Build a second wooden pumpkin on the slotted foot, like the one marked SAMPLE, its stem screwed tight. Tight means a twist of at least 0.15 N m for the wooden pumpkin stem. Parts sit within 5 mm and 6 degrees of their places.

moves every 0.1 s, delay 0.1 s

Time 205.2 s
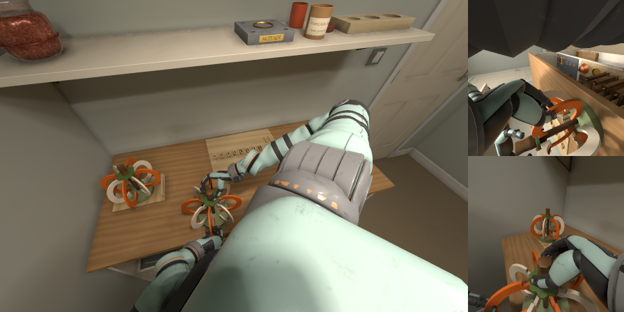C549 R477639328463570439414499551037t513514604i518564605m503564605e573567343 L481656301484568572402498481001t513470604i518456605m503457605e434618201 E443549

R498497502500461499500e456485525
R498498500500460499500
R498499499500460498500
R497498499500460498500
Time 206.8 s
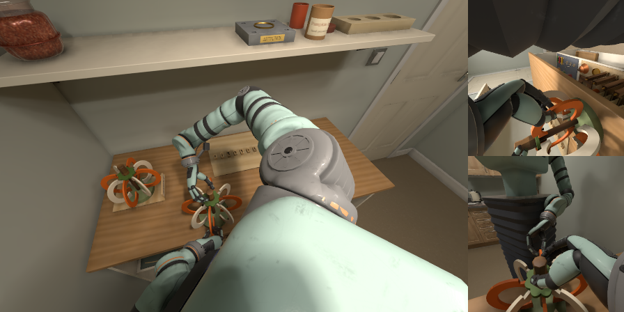C549 R478638328566570473462499407037t513514604i518564605m503564605e513566358 L482656301485568572402498481001t513470604i518456605m503457605e435618201 E443549

R503499497t500505500i500495500m500495500
Rt500505500i500495500m500495500
Rt500505500i500494500m500494500
Rt500504500i500494500m500494500
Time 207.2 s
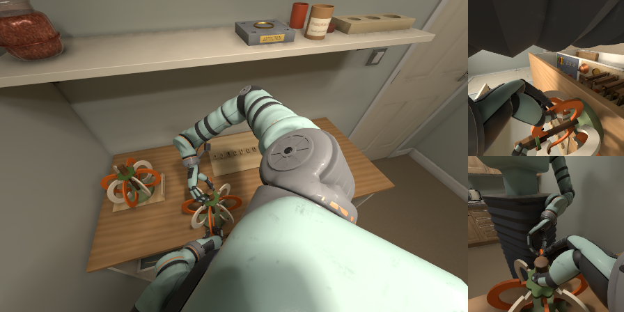C549 R478639328565571473462500407028t513519604i518559605m503559605e514566359 L482656301485568572402498481001t513470604i518456605m503457605e435618201 E443549

Rt500504500i500494500m500494500
Rt500499500i500494500m500494500
Rt499500500i500498500m500499500
R500500499t501512497i499492497m500496498
R501502499501501500500t502525491i499486494m501493496
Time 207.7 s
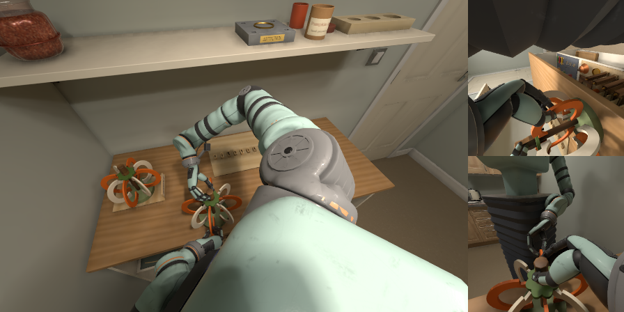C549 R478639328565571473462500407022t513519605i518553606m503554606e514566359 L482656301485568572402498481001t513470604i518456605m503457605e435618201 E443549

R501501500501505500500t503533486i499481491m501489495
R501500500500511500500t503531487
R501499500500516500500i498481492m500488496
R502499501500519500500
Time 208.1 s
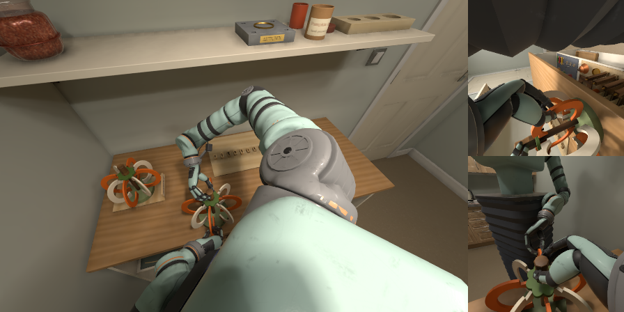C549 R478639328563571468455500411017t513523604i521551605m504554605e516566359 L482656301485568572402498481001t513470604i518456605m503457605e435618201 E443549

R502499501500521500500m500488495
R502499500500522500500
R502499500500522500500
R502499500500521500500
